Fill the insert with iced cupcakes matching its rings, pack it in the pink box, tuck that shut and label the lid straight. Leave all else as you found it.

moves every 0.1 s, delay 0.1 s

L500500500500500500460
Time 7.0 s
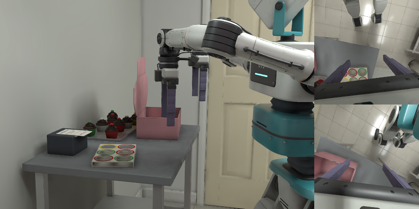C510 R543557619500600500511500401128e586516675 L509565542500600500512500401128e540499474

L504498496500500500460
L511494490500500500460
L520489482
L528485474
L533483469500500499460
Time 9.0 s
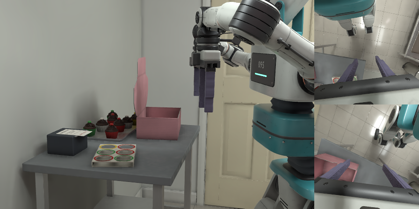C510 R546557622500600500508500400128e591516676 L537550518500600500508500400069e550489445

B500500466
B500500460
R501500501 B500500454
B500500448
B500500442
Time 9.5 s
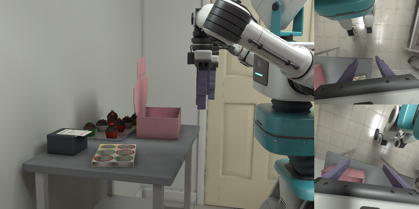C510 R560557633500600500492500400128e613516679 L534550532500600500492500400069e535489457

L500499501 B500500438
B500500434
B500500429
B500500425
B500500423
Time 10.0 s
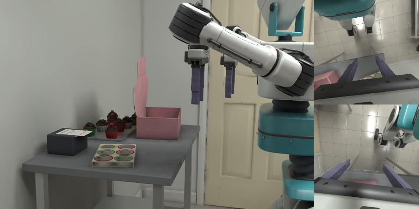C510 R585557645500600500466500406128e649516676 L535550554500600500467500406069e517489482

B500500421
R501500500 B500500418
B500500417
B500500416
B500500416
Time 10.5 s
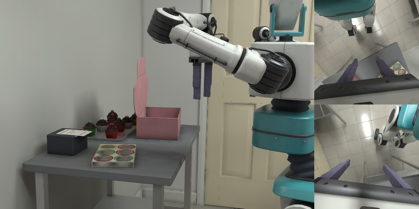C510 R619557650500600500439500421128e689517660 L543550580500600500439500421069e504489516

B500500416
B500500417
B500500418
B500500420
B500500423
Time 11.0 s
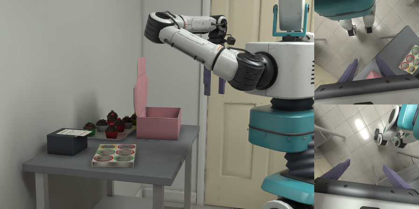C510 R656557644500600500416500446128e723517633 L561550603500600500416500446069e502489553

B500500426
B500500430
B500500434
B500500439
R499500500 B500500443
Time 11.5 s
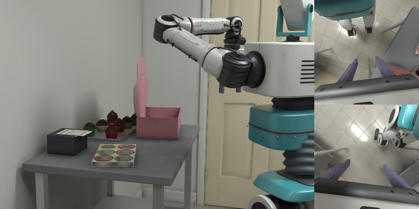C510 R679557633500600500406500467128e743517603 L577550615500600500406500466069e509489583

B500500449
B500500454
B500500460
R500500501 L499500500 B500500467
B500500474
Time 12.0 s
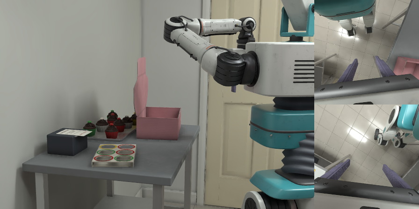C510 R694557622500600500402500483128e752516582 L590550621500600500402500483069e518489601

B500500480
B500500487
R499500500 B500500494
B504500498
B512500500
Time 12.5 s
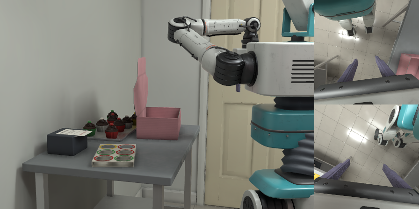C510 R697557619500600500401500487128e753516577 L593550622500600500401500487069e520489605

B523500500
B535500499
B545500499
B553500499
B558500499
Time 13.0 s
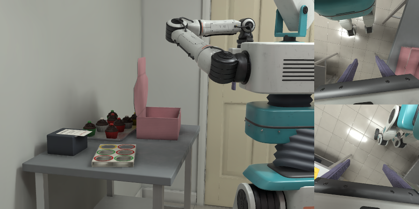C510 R694557638500600500401500487128e751516596 L591550642500600500401500487069e518489625

B563500499
B566500499
B567500499
B565500499
B562500499
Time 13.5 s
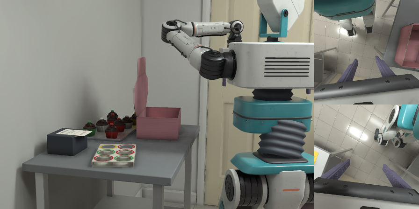C510 R690557674500600500401500488128e747516631 L586550678500600500401500487069e514489661

L500500499 B556500499
B550500499
B541500499
B532500499
B521500500
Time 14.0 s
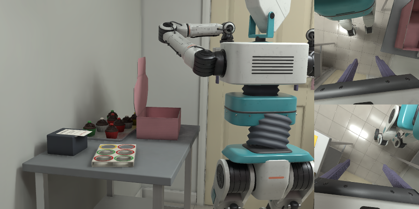C510 R687558699500600499401500488128e744516656 L584550703500600500401500488069e511489686

B510500500
B503500504
B502500514
B505500527
R499500502 L499501501 B508500539
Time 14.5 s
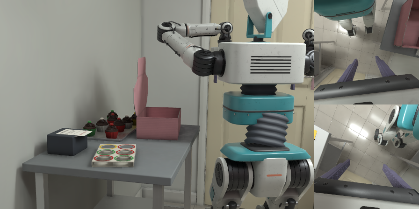C510 R684557705500600500401500484128e742516665 L580550705500600500401500484069e508489686

B510500550
L499500500 B511500559
R499500500 B513501567
L499500500 B514501572
B514501575
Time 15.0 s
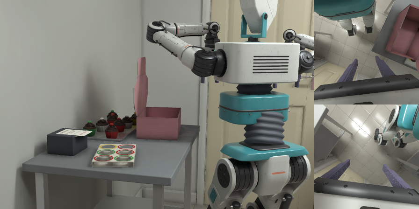C510 R662557726500600500408500462128e727515700 L560550703500600500408500462069e494489667

B514501576
B514501575
B514501571
B512501565
B511501557
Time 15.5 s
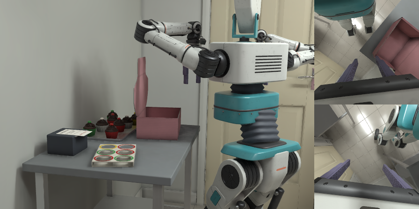C510 R630558744500600500421500438128e700515737 L539550694500600500421500438069e485490641

B509500548
B507500537
R501500500 B504500524
L501500500 B502500512
R502500500
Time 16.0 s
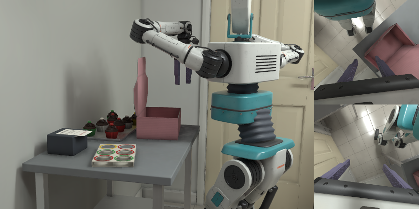C510 R614557749500600500430500429128e685515750 L530550688500600500430500429069e483490629

L501500501 B500500501
B501500502
B501500505
R499500500 B501500507
B501500508
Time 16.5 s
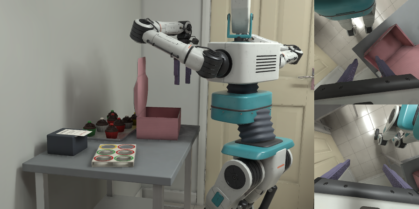C510 R613557749500600500431500428128e683516751 L530550687500600500431500428069e483489628

B502500509
B502500510
B503500512
B503500513
B503500514
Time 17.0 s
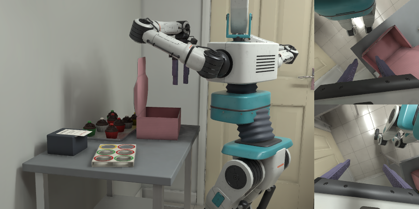C510 R608557750500600500434500425128e678516755 L527550685500600500434500425069e483489624

B502500514
B502500515
B503500516
B504500517
B504500517
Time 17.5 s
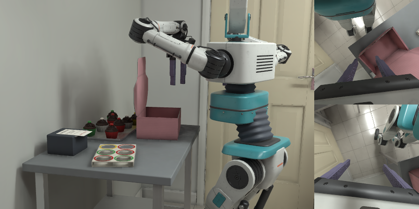C510 R600557752500600500438500421128e670516761 L523550682500600500438500421069e483489619

B503500518
B503500518
B503500518
B503500517
B503500517
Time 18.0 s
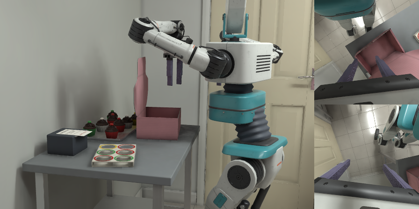C510 R591557752500600500443500418128e660516766 L519550677500600500444500417069e483489612

B503500517
B503500516
B503500516
B503500515
B503500514
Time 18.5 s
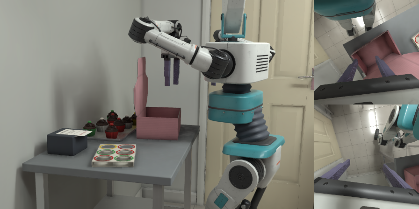C510 R583557753500600500449500414128e651516771 L516550673500600500449500414069e484489606

B503500513
B502500512
B502500511
B502500510
B502500508
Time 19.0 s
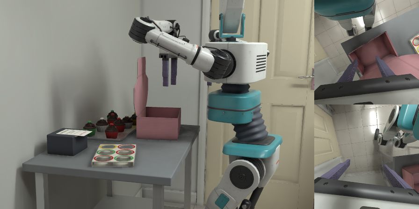C510 R577557753500600500453500412128e644516774 L514550670500600500453500412069e485489601

B501500507
B501500505
B501500504
hold
hold
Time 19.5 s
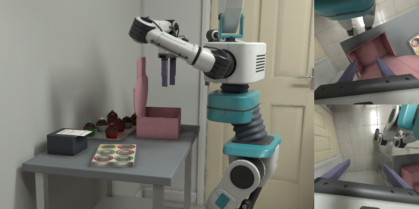C510 R575557753500600500454500411128e641516775 L512550669500600500454500411069e485489600

hold
hold
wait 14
R493502494500499500460 L497503491500499500481
R484504486500497500460 L493506481500497500500
R474506477500496500460 L488510469500496500500
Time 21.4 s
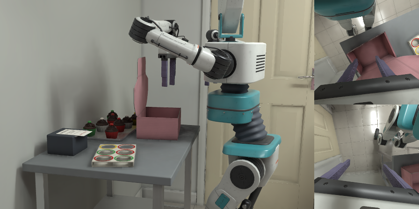C510 R573558751500600500455500411128e639511776 L512551667500600500455500411069e484491596

R466508471500495500500 L485512460500495500500
R461509468500494500460 L484514455500494500500e504513450
R459509466499493501460 L483514453499494500500
R459510465499493501460 L483514453499494500500
R459510466499494501476 L483515452499494500500
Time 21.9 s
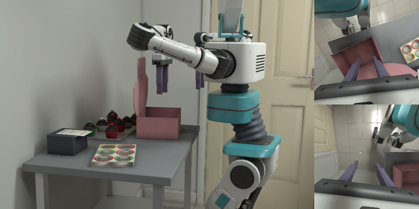C510 R553563735501600500465501406045e612489775 L503558644500600500465500406050e487500569

R459510466499494501500 L483515452500494500500
R459510466499493502500 L482514453500494500500
R459509466500493502500 L482514453499493500500
R458509466500494501500e448493475 L483514452499493500500
R458510465499494501500e450497473 L483514452499494500500
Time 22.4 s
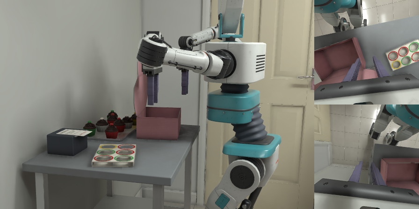C510 R531568717501600501477501403032e582483764 L493566619500600501476501403050e501513542

R459510466499494501500e454502472 L483515452499494500500
R461509468500494501500e459505472 L483515453499494501500
R464508471500494501500e464507473 L483514453499494501500
R472506477500495501500e474506479 L483514453499494500500
R481504485 L482515453500493500500
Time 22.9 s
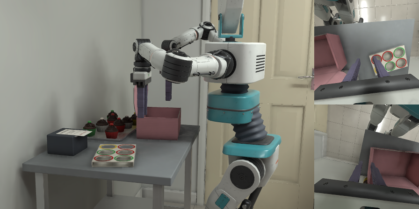C510 R510573700501600500488501401032e560485750 L484574593500600500487500401050e521522527

R490502493499499501500 L482514453500493500500
L483514453499494501500e526512491
L484513456499494501500
L485512460499494501500
L488510468499496500500
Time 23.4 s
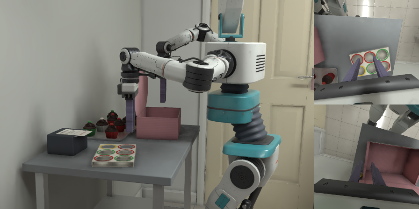C510 R507574697500600500489500401032e558486748 L474582568500600501500501400050e534527522

L492506479499498500500
L496503490
L498501497500499501500
hold
hold
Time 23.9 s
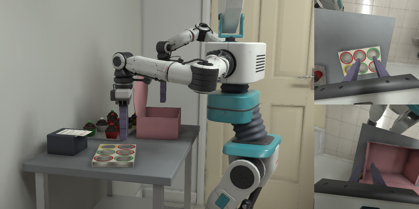C510 R507574697500600500489500401032e558486748 L471584560500600500503500400050e535527522

hold
hold
L500499501
hold
L500500501
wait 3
R500508500 L501508500
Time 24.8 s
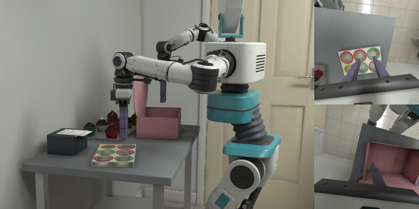C510 R507574697500600500489500401032e558486748 L471584560500600500503500400050e535527522

R500517500501500500500 L501516500
R500525500 L501524499
R500527500 L501527499499501500500
R500525500 L501527500e501503500
R500519500500499501476 L500524500500500500464
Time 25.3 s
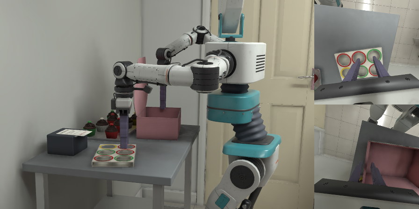C510 R507585697500600501489501401032e555492748 L472595560500600499502499400050e536527522

R500510500 L499519500
L500515500
L500509500
hold
R500500500500500500497
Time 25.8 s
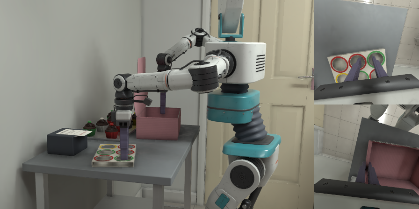C510 R507589697499600501490501401009e554493748 L472603560500600500503500400022e535527522

hold
hold
hold
R503500507 L505499505500502500500
R507500515e510496510 L511500511500504500500
R510500524e515496515 L518500518500505500500
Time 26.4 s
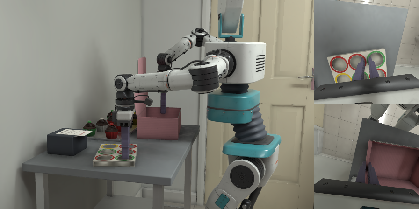C510 R508589700499600500490500401008e556492750 L474603562500600500500500400015e536527522

R512500529e520497520 L522500523500507500500
R514499533 L524500527500508500500
R514499535 L523500531500508500500
R514500534 L521500534500508499500
R514500534 L518500535501508499500
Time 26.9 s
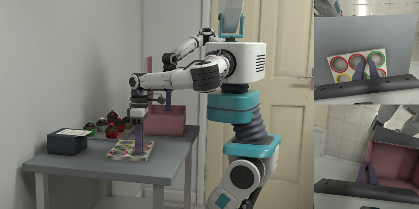C510 R516589717499600500490500401008e569493762 L486603578500600499486499401015e535526522

R515500535e527500518 L515500537501507500500
R515500535 L513500539500506500500
R514500534 L511500540500505499500
R514500534e529510517 L509500540501505499500
R514499533e529515517 L507500537501505500500
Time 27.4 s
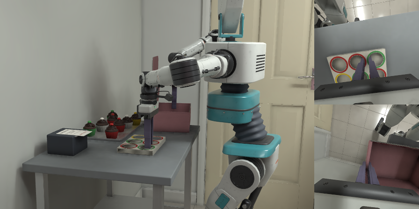C510 R524589736499600500490500400008e585495772 L493603598500600499475499403015e517523529

R513499530 L507500533500505500500
R509500522 L505500526500504500500
R506500515 L503500518501503500535
R503500508 L501500509
hold
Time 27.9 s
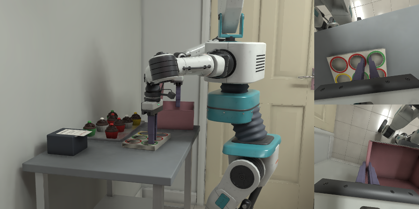C510 R528589747499600500490500401008e594499776 L496603611500600499468499405015e505521538

R500500500
hold
hold
hold
hold
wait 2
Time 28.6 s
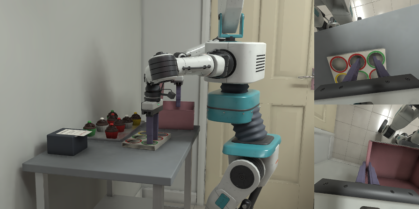C510 R528589747499600500490500401008e594499776 L495603611500600500468500405050e505521538

L500500499
hold
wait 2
L500491500
L500480500
L500467500
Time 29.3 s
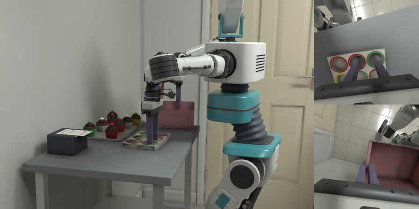C510 R528589747499600501490500401008e594499776 L495601610500600500469500405050e506520537

L498459501500500500518
L485463507500499499500e492487508
L471474514e482483517
L460487520499498500500e475486524
L455497522500498500500e475490527
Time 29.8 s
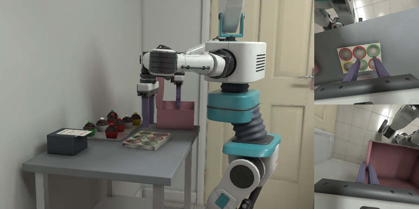C510 R528589747499600501490501401008e594499776 L487584615500600500470500405065e500514543

L453501523500498500500
L452501522500498501500
L452501523500497501500
L452501523
L452502523500498501500
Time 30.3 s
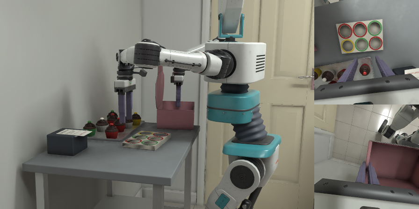C510 R528589747499600501490500401008e594499776 L462583627501600499474499403068e488511560

L452501522501498501500
L452501522501498501500e485498538
L453502522500498501500
L455502522500498502500
L458502520500498502500
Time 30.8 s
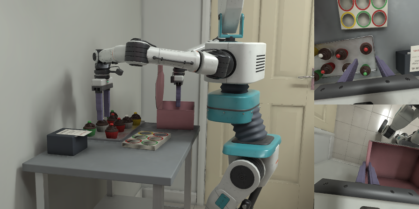C510 R528589747499600500490500401008e594499776 L437584640502600500478500403068e480511582

L468501514500498501500
L479501509
L489501504
L496501502
hold
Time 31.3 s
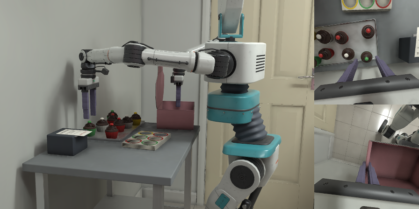C510 R528589747499600500490500401008e594499776 L424584646501600500480500402068e479513595

hold
L499509500500499501497
L498518500500499501496
L498527500
L499530500
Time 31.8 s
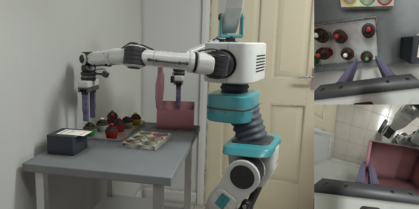C510 R528589747499600500490500401008e594499776 L424589646500600500481500402064e478516595

L500526500500500501497
L500518500
L500509500501500500497
hold
hold
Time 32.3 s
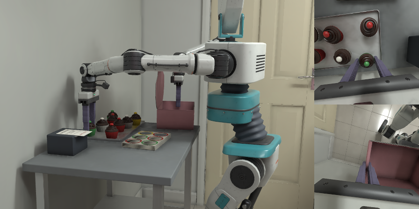C510 R529589747499600501490500401008e594499776 L424599646499600500481500402058e478520595

L500501500500500500497
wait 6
L500501500500500500497
L500501500500500500496
L500501500500500500509
hold
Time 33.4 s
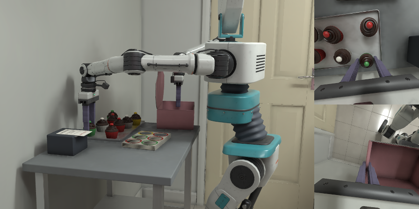C510 R529589747499600501490500401008e594499776 L424599646499600500481500402055e478520595

L500501500500500500497
hold
hold
hold
hold
